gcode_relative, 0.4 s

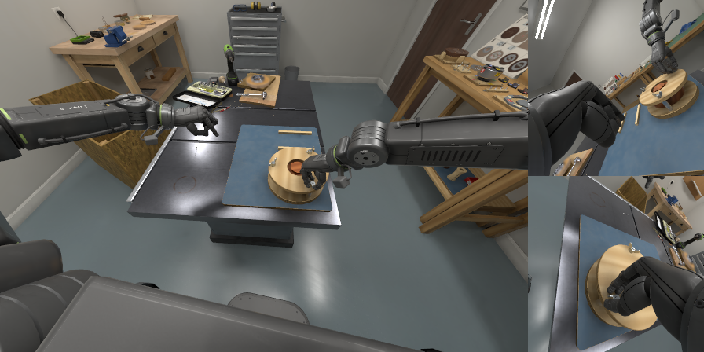R 450 -63 106, -6 -10 -99, 51 85 -12, 12, tips 12 24 105, 18 45 106, 3 53 105, -10 50 103, -23 45 92. L 527 238 185, 24 -52 -82, -35 74 -57, 0, tips 17 -37 67, 15 -40 105, 5 -37 62, -8 -34 56, -19 -33 50. Base. Camera 128 16 516, 62 11 -78, 18 -98 0

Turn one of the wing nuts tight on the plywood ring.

T1 G91 G1 X7.9 Y3.4 Z-0.1 A0.3 B0.0 C-44.4 S0.0
T1 M100 (thumb) 6.8 43.7 -25.3
T1 M100 (index) -2.2 -21.3 -13.0
T1 M100 (middle) 0.9 -14.6 -6.3
T1 M100 (ring) 0.7 -4.9 -2.8
